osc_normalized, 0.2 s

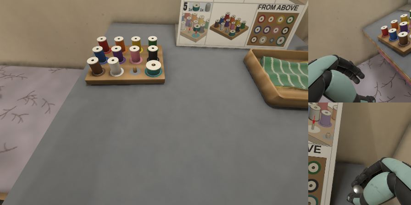R 757 -551 76, 36 39 -85, 83 -56 9, 12, tips 13 25 104, 18 48 106, 3 51 105. L 477 366 117, 1 -32 -95, -100 -4 1, 36, tips 13 -15 104, 18 -64 105, 3 -64 105. Base. Head 0 28. Camera 328 0 271, 56 0 -83, 0 -100 0

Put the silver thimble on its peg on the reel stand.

[-0.104, 0.055, 0.029, -0.004, 0.040, 0.007, 1.00, 0.001, 0.008, -0.007, 0.000, 0.000, 0.000, -0.001, -0.007, -0.001, 0.000, 0.000, 0.000, 0.000, 0.000, 0.000, 0.09, 0.000, 0.000, 0.000, 0.000, 0.000, 0.000, 0.000, 0.000, 0.000, 0.000, 0.000, 0.000, 0.000, 0.000]
